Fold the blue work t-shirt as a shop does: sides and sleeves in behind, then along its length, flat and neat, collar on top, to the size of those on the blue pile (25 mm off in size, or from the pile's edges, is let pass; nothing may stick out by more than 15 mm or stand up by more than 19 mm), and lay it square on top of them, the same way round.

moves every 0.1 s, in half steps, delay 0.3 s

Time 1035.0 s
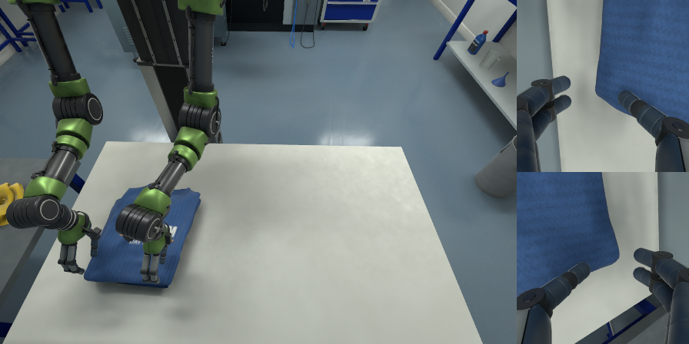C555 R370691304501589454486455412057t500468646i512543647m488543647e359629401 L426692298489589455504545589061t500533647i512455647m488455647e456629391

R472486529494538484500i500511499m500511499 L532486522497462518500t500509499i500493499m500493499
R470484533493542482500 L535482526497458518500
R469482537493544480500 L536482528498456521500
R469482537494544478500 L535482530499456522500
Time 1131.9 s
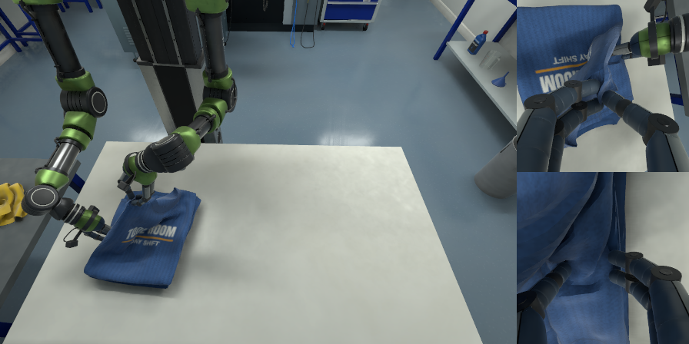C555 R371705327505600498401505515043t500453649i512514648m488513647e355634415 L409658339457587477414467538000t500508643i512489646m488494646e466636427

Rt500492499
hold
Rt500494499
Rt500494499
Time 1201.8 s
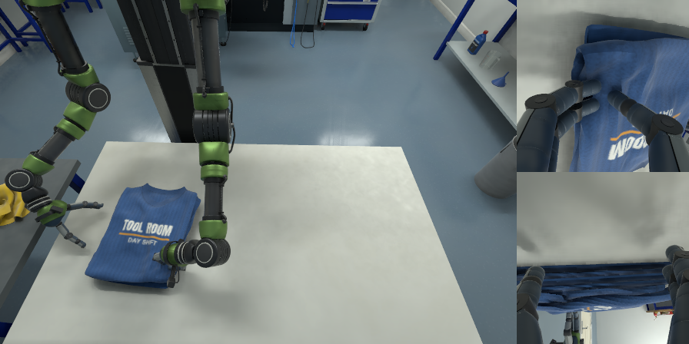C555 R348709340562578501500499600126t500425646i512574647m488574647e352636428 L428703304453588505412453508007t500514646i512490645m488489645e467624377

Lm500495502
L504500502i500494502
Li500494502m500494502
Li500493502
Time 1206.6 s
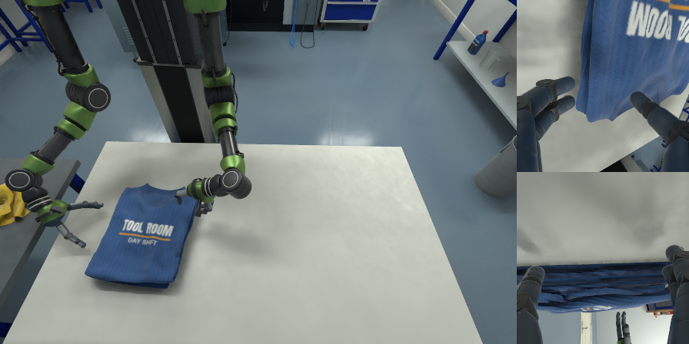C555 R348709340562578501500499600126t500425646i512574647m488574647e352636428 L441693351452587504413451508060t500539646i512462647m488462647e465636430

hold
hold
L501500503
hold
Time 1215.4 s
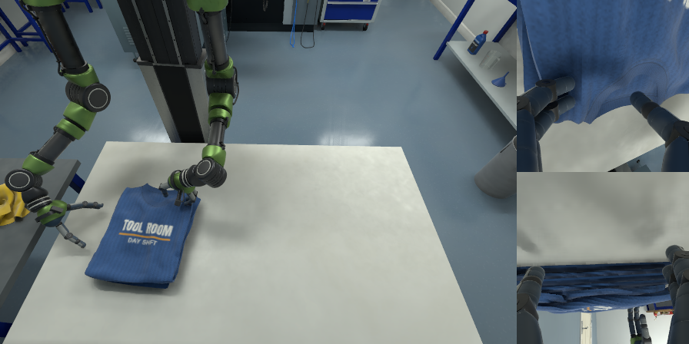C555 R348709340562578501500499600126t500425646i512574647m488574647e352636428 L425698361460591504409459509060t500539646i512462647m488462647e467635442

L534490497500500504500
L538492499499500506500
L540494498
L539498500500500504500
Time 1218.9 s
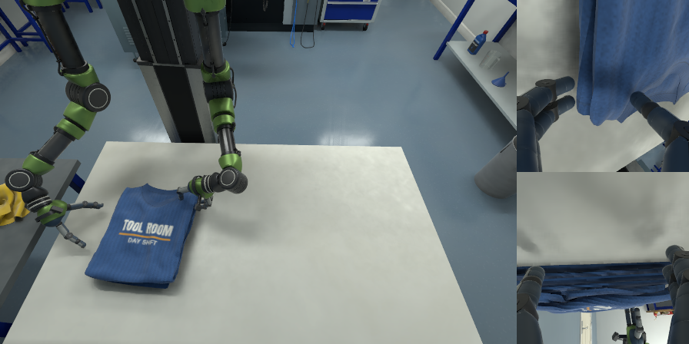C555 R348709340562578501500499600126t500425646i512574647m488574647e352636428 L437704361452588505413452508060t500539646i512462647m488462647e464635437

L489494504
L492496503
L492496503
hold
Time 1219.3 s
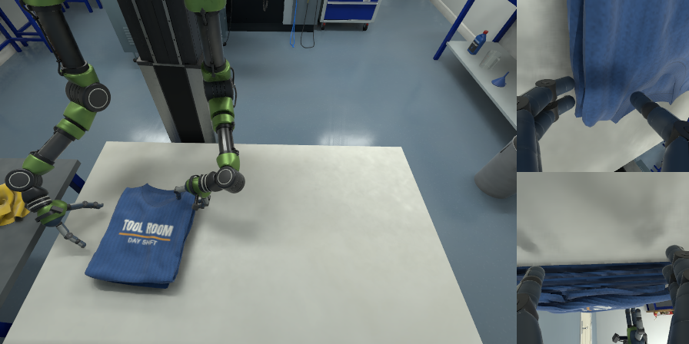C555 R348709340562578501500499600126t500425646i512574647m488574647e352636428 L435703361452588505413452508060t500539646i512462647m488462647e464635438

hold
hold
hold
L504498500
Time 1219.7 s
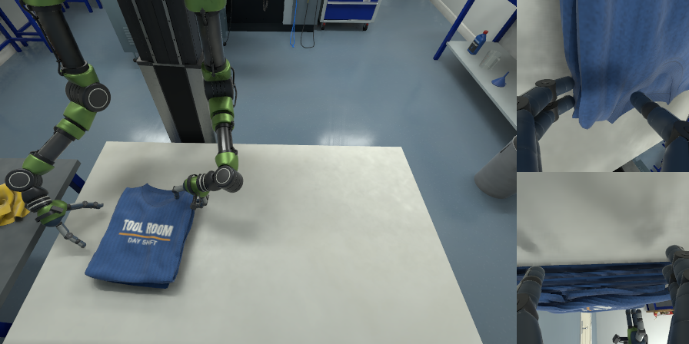C555 R348709340562578501500499600126t500425646i512574647m488574647e352636428 L434703361452588505413452508060t500539646i512462647m488462647e464635438

L509498499
L518498499
L524498500
L528498497
L529498497
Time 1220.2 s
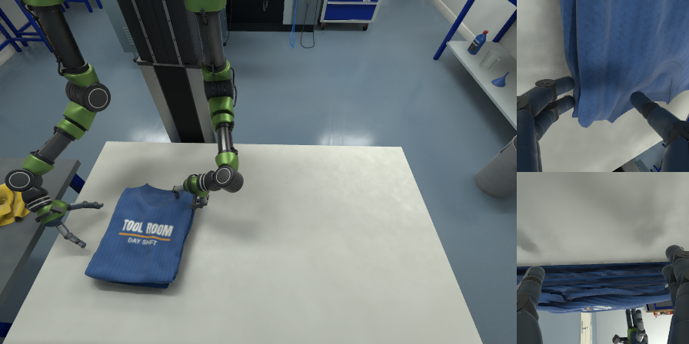C555 R348709340562578501500499600126t500425646i512574647m488574647e352636428 L434703361452588505413452508060t500539646i512462647m488462647e464635438

L526498496
L520498498
hold
L506500501
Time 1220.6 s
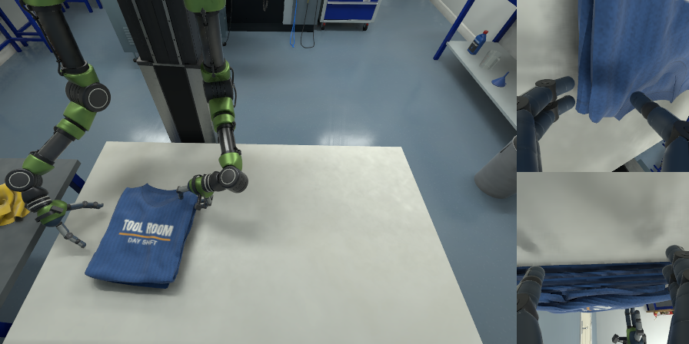C555 R348709340562578501500499600126t500425646i512574647m488574647e352636428 L438702361452588505413452508060t500539646i512462647m488462647e463635437

L502500501
hold
hold
hold
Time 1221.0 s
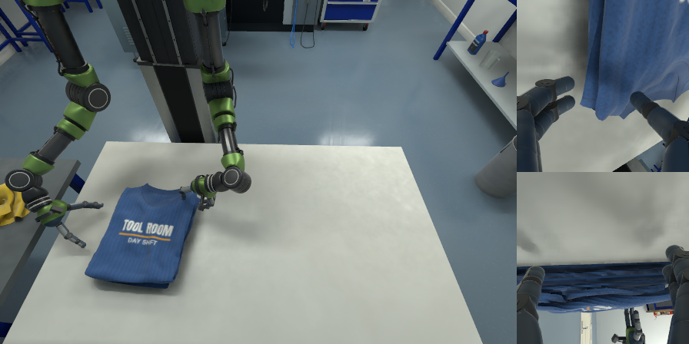C555 R348709340562578501500499600126t500425646i512574647m488574647e352636428 L440702360452588505413452508060t500539646i512462647m488462647e463635436

L499498502499500502500
L497498503
L494496504500500504500
L491496505501500507500
L489496506501500507500
L487496505501500509500
L487496505
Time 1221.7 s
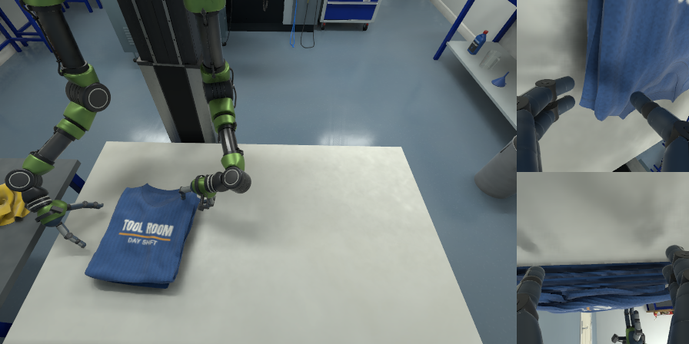C555 R348709340562578501500499600126t500425646i512574647m488574647e352636428 L440702360451587505413451508060t500539646i512462647m488462647e463635436

L487498505501500509500
L487498505
L486500503
L486498503500500504500
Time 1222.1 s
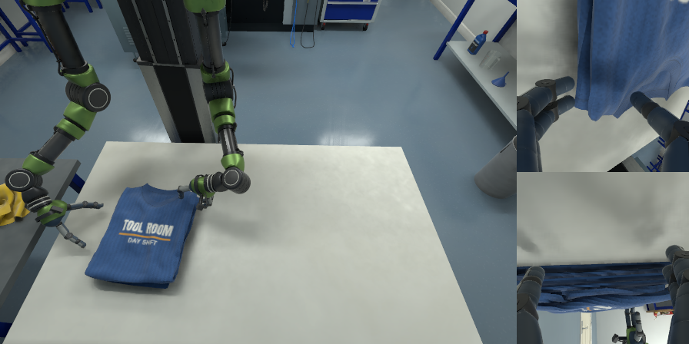C555 R348709340562578501500499600126t500425646i512574647m488574647e352636428 L438702361448585505415447508060t500539646i512462647m488462647e463635436

L486498503
L486496503
L486494503
L486494503
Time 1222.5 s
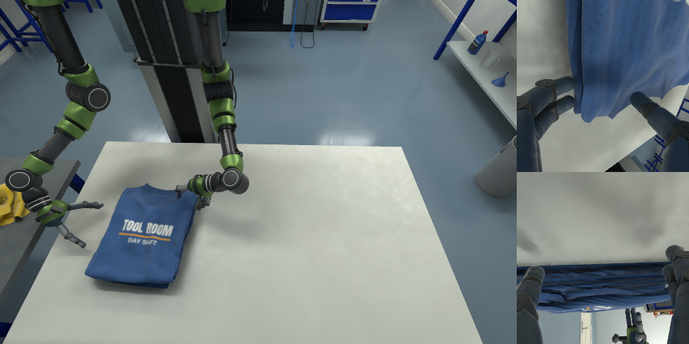C555 R348709340562578501500499600126t500425646i512574647m488574647e352636428 L435702361445584506417445508060t500539646i512462647m488462647e464635436

L485494504
L485494504
L485496504i500501500
L486498503
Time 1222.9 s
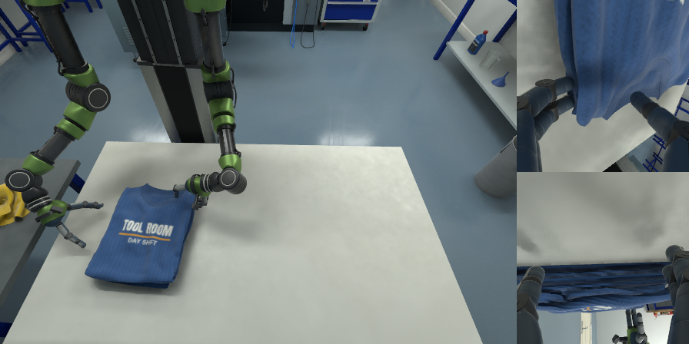C555 R348709340562578501500499600126t500425646i512574647m488574647e352636428 L433701361445583506417444508060t500539646i512462647m488462647e464635437

L486500503
L488500503m500501500
L490500502
Li500502500
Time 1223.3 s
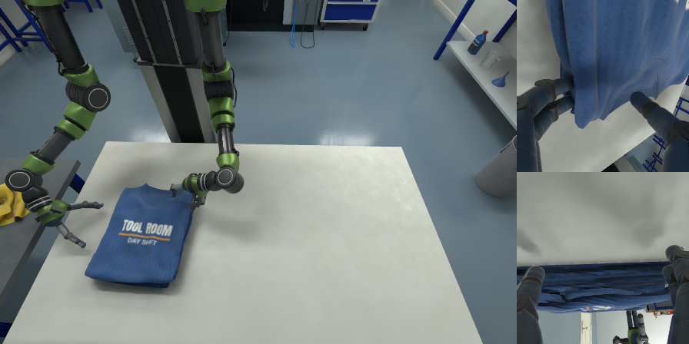C555 R348709340562578501500499600126t500425646i512574647m488574647e352636428 L431700362445583506417444508061t500539646i512461647m488461647e464635438

hold
hold
L499498502i500502500
L499494502m500501500
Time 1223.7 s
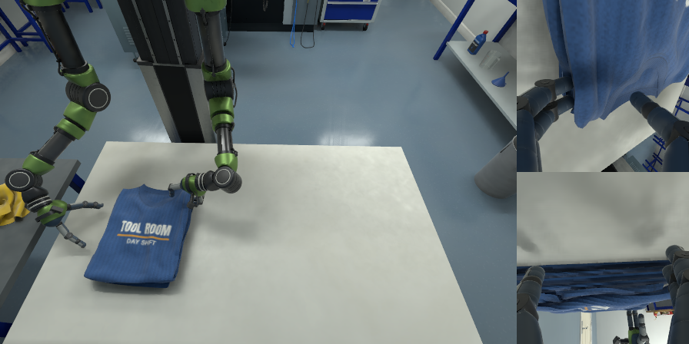C555 R348709340562578501500499600126t500425646i512574647m488574647e352636428 L429700362445583506417444508060t500539646i512461647m488462647e464635438

L504490502
L508488501
L515488500
L520490500499500497500i500499500
L525492498
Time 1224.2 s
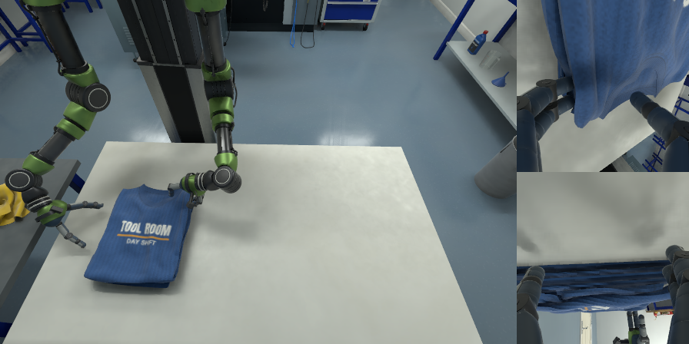C555 R348709340562578501500499600126t500425646i512574647m488574647e352636428 L429700362444583506417444508059t500539646i512463647m488462647e464635438

L528494497
L528496497500500496500
L528498495
L527498494499500493500
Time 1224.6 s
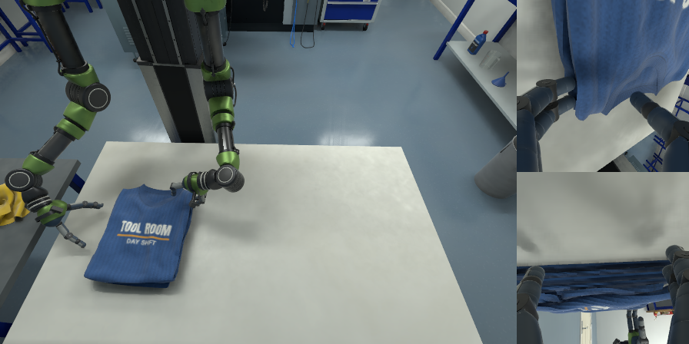C555 R348709340562578501500499600126t500425646i512574647m488574647e352636428 L432698361445583505417445508060t500539646i512462647m488462647e464635438

L527498494499500493500
L524498495
L522498494500502496500
L518498495500500496500
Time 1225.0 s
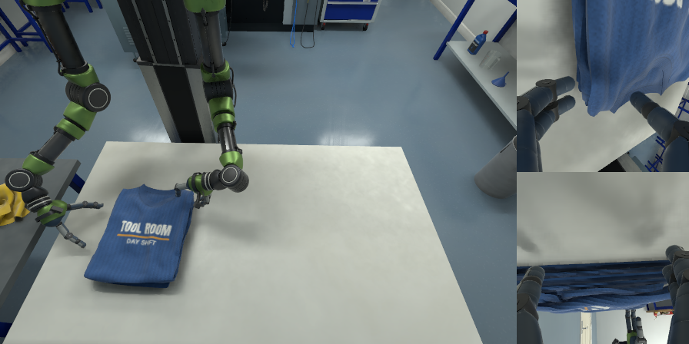C555 R348709340562578501500499600126t500425646i512574647m488574647e352636428 L437698360447585505416447508060t500539646i512462647m488462647e463635437

L512500497
L507500499
hold
hold
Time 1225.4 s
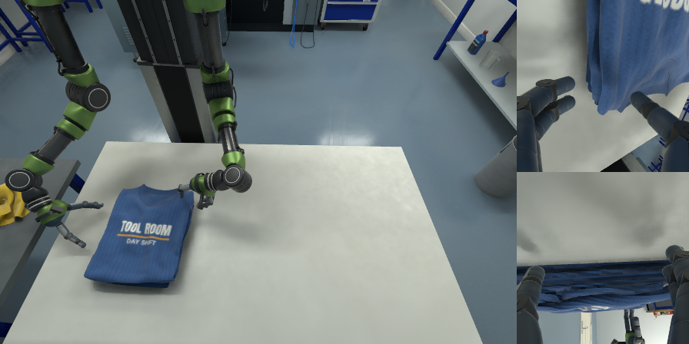C555 R348709340562578501500499600126t500425646i512574647m488574647e352636428 L440698359449586505414449508060t500539646i512462647m488462647e463635436

L501498503
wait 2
R500496500499498502500 L500496500t500504500i500496500m500496500
R500492500 L501494498499500497500t500513500i500488500m500487500
R499484497497494503500 L501486492t500520500i500480500m500479500
R498476495494492504500 L501480487500500496500t500525500i500477500m500477500
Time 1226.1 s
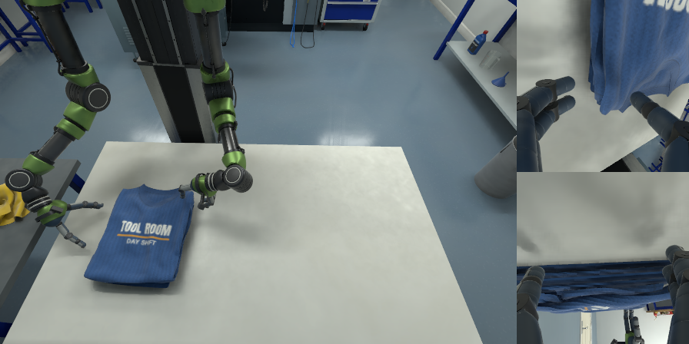C555 R348709340562578501500499600126t500425646i512574647m488574647e352636428 L441698359450586505414450508060t500539646i512462647m488462647e463635436

R498466490489488504500 L502470479501500494500t500525500i500474500m500475500
R497458486487486505500 L502464475499500491500t500517499
R498450484486482507500 L502460466500498489500t500509499m500490499
R500446480483480508500 L500458461498498488500
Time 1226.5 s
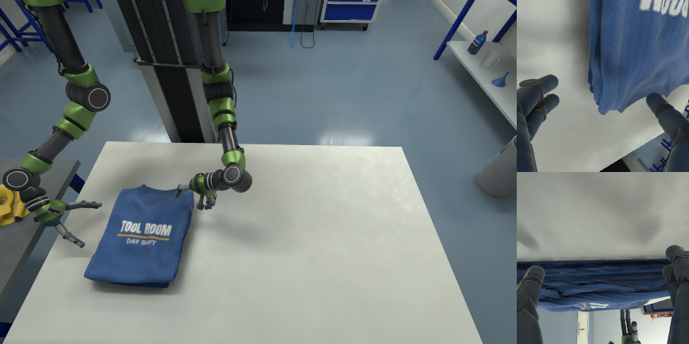C555 R347707339561580501497501600126t500425646i512574647m488574647e352636428 L441696358451587505413451508104t500562646i512441647m488440647e463636435

R501446478483478508500 L497458455500498489500
R503446477483476510500 L496462453500498489500
R504448476482472512500 L495466450500498489500
R507448475479468513500 L493470447499498491500
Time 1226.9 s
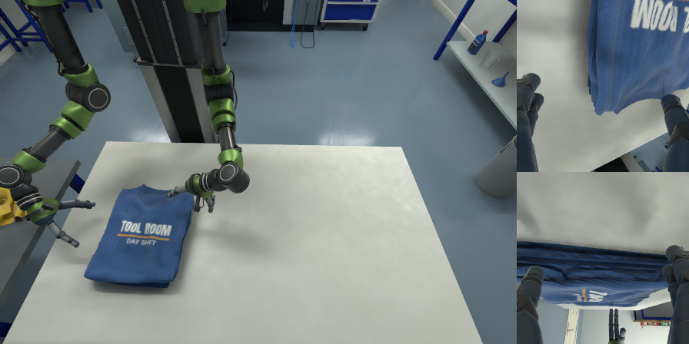C555 R347700336557582500488508599126t500425646i512574647m488574647e352636428 L441690352456590504410456508126t500575645i512426647m488427647e464636433

R509450474479464513500 L491472444499498491500
R515450471478462515500 L488474442499498491500
R517452470478462515500 L489476441499498491500
R522454468478462515500 L487478440499498491500
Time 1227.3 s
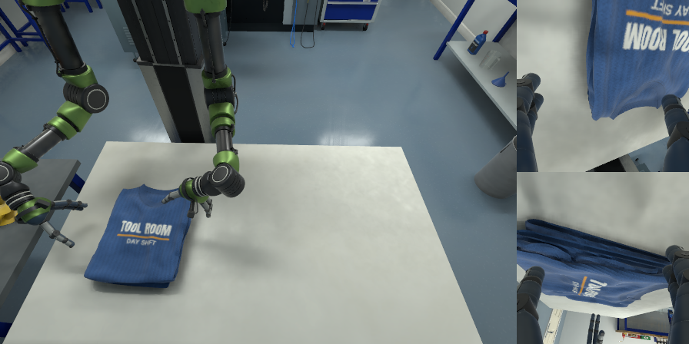C555 R347692332552585500472517595126t500425646i512574647m488574647e351636426 L440685344462592504408461507126t500575645i512426647m488426646e466636427

R523458466478462515500 L486480437499496493500
R525462467478460515500 L485482439499496493500
R523470466478460515500 L485486439499496491500
R523474466478460515500 L485486439499498491500
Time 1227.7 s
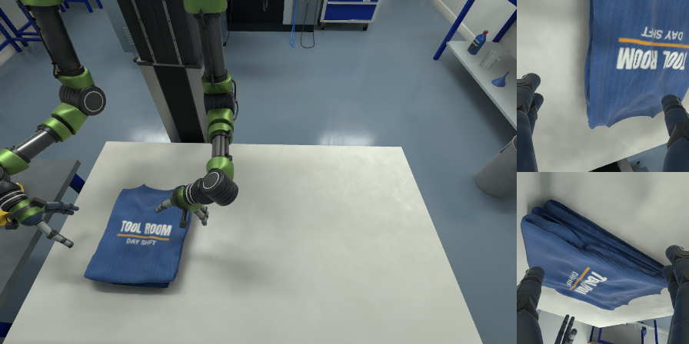C555 R350685327545589500452524585126t500425646i512574647m488574647e350635422 L439681335466594504406466506126t500575645i512426647m488426646e467636419

R523482466481460514500 L483490438499498491500
R523484466484458513500 L483490438499498493500
R523488466486458513500 L482492440499498493500
R526488465486456512500 L484494441499498493500
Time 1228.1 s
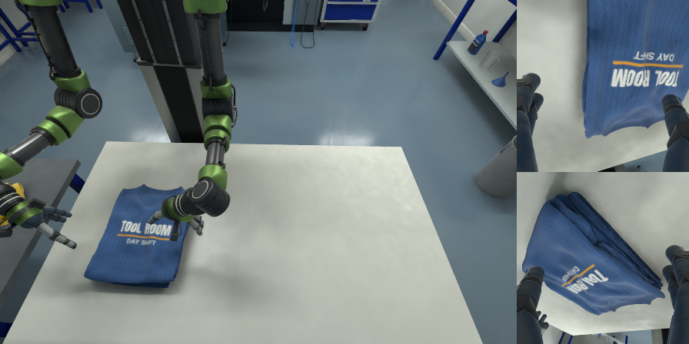C555 R353681322538593499434528569126t500425646i512574647m488574647e349634417 L436679325470595504405470504126t500575645i512426647m488426646e467635410

R526490465486458513500 L484494441499496493500
R526490465486458512500 L482494440499496493500
R525492467488460512500 L483494443499496493500
R523492471489464510500 L485496448
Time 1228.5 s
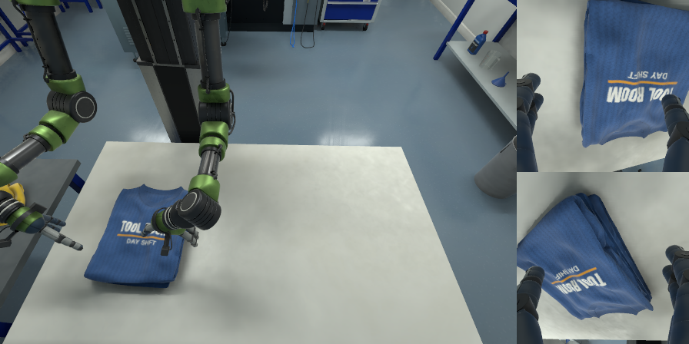C555 R357679316531595499418528550126t500425646i512574647m488574647e349632410 L434679315474597503403474503126t500575645i512426647m488426646e466633401

R519494476490468509500 L486496457498498495500
R517496481492474508500 L489496465
R512498488493482506500 L493496475
R508498491496488505500 L496498485
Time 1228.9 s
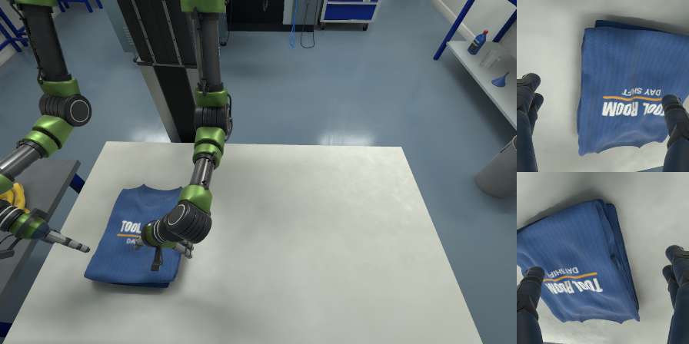C555 R361678311525597499408525530126t500425646i512574647m488574647e349630402 L431678306477597503403477501126t500575645i512426647m488426646e465630392

L497498492
L499498497501500498500
hold
hold
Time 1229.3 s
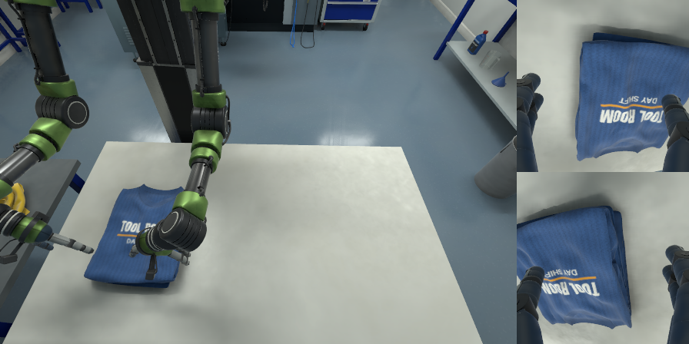C555 R362678308523597498405523519126t500425646i512574647m488574647e349628398 L430678302479598502402479501126t500575645i512426647m488426646e464629387

hold
R498496504 L501496503500498500500
R496492505500502500500 L505492504
R492486509500504500500 L510486507499494502500
R486480512501508498500 L516480509499492502500
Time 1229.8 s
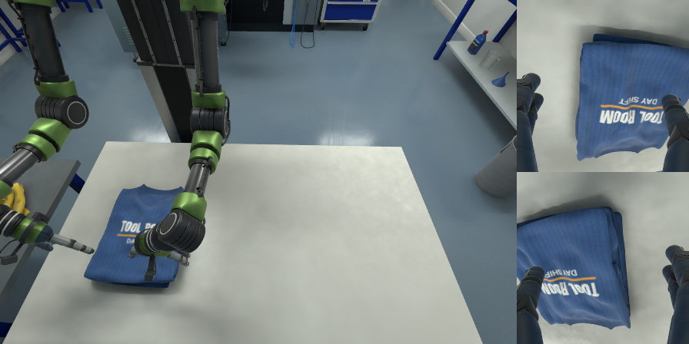C555 R362678308522597498404522519126t500425646i512574647m488574647e349628398 L430678301480598503402480501126t500575645i512426647m488426646e464628386

R481472518501510498500 L522472514501488503500
R475464522502514496500 L530464517500486504500
R471456527502518496500 L536456522502482505500
R465452531500520496500 L542452525502480505500
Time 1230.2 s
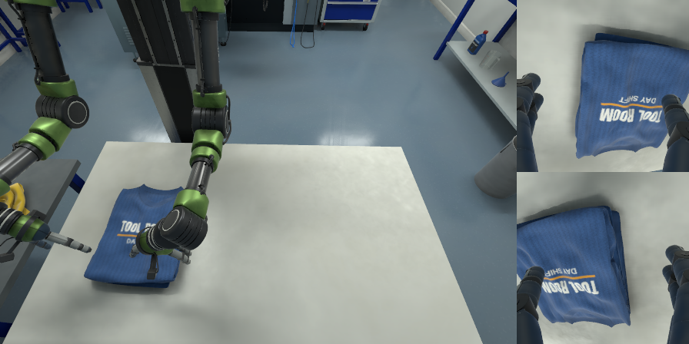C555 R361676309523597498405522521126t500425646i512574647m488574647e349628399 L431676302479598502402479498126t500575645i512426647m488426646e464629388

R465452535502520496500 L545450526502480505500
R463452536502520496500 L546452531502478505500
R464454539502522496500 L546452531504478506500
R464456539502524494500 L545456532504476506500
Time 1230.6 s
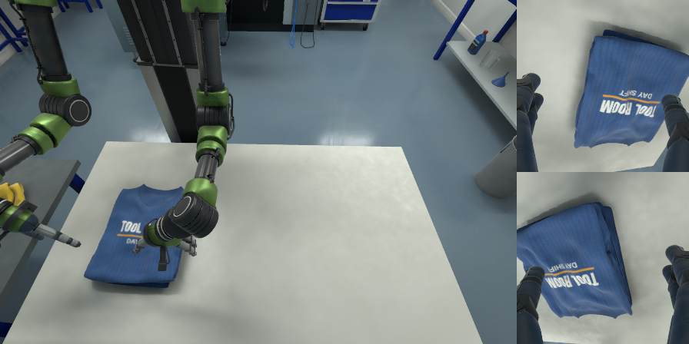C555 R356670313524597496408524530126t500425646i512574647m488574647e348630403 L437669305476597500403476489126t500575645i512426647m488426646e466630392

R465456541502526494500 L547456533504474506500
R464458543503528493500 L547458538507472505500
R465458546503528493500 L547458538506472507500
R464460548506530492500 L548460540506470507500
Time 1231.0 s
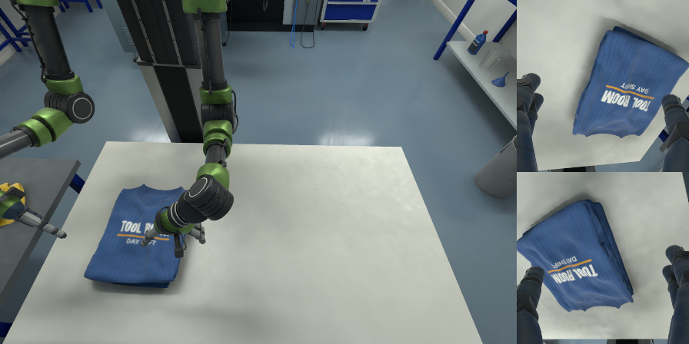C555 R351663318526596494412526541126t500425646i512574647m488574647e347632409 L444662309473596499406474477126t500575645i512426647m488426646e468632397

R465462550506530492500 L548462540506470507500
R464462552506530492500 L549464543506470507500
R465464555503530493500 L548464545506472507500
R467464556503528493500 L547466547506472507500
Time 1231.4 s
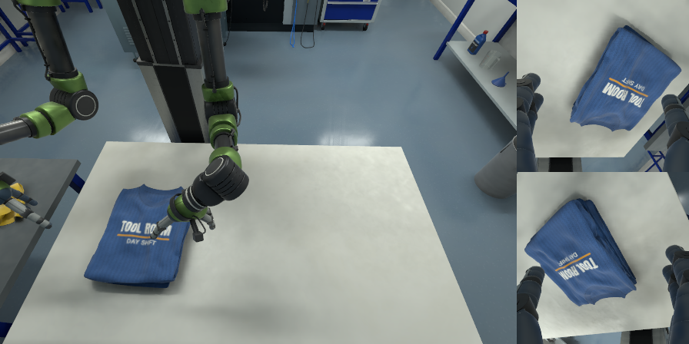C555 R345656325529595492421529554126t500425646i512574647m488574647e347633415 L451656315470595497412471462126t500575645i512426647m488426646e469634404

R471468553503526493500 L546470546507474505500
R474472550505524493500 L541474542507476505500
R477478542504522495500 L534478537505480504500
R482482536504518495500 L529482530503484503500
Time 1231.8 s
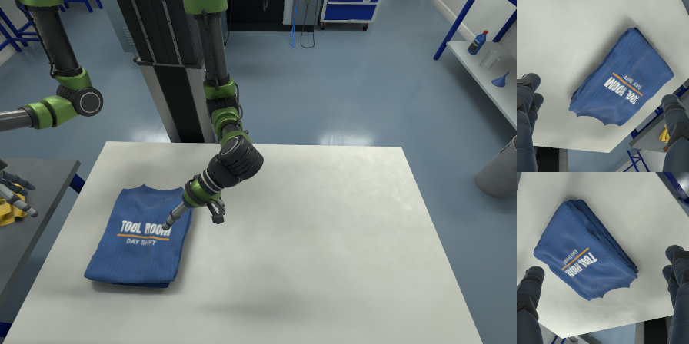C555 R340651333531594489432531567126t500425646i512574647m488574647e349635421 L458651321467594495420469448126t500575645i512426647m488426646e470635410

R488488528502512496500 L521488522501488503500
R491492520501508498500 L515492515502492501500
L509496510
R497496507
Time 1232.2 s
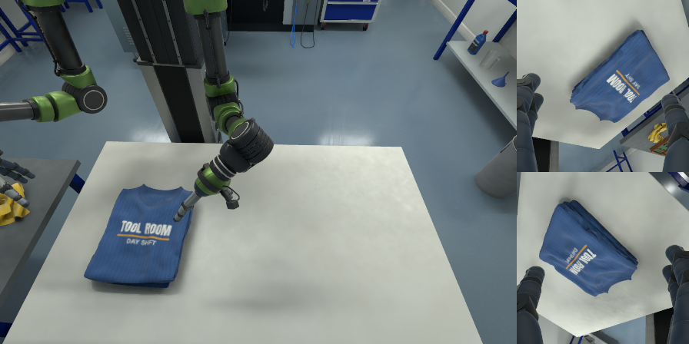C555 R336647339533594487441531575126t500425646i512574647m488574647e350635426 L464647327465594493427469439126t500575645i512426647m488426646e469636415

hold
hold
hold
hold
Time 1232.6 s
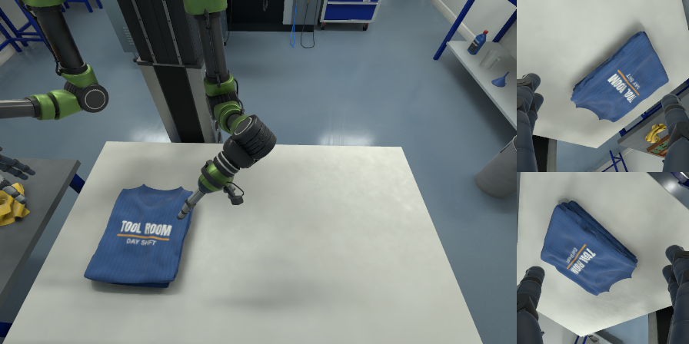C555 R336647341533593486443531576126t500425646i512574647m488574647e351636428 L465647328465594493429469437126t500575645i512426647m488426646e469636416

hold
hold
hold
hold
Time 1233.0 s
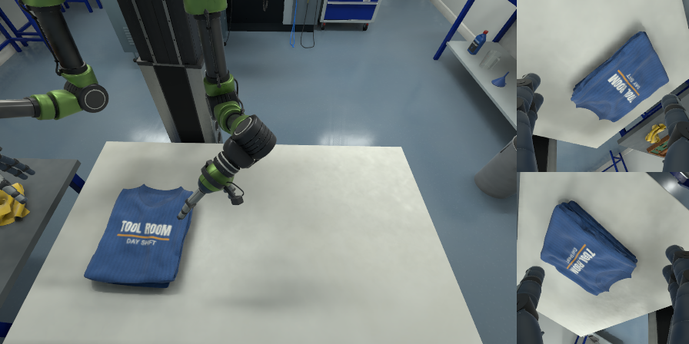C555 R335647341533593486443531576126t500425646i512574647m488574647e351636428 L465647328465594493429469437126t500575645i512426647m488426646e469636416

hold
hold
hold
hold
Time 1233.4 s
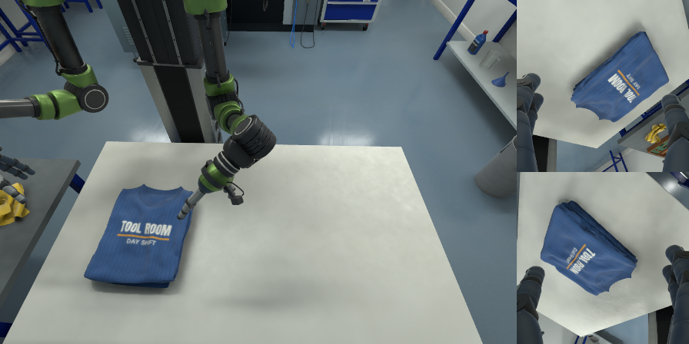C555 R335647341533593486443531576126t500425646i512574647m488574647e351636428 L465647328465594493429469437126t500575645i512426647m488426646e469636416

done
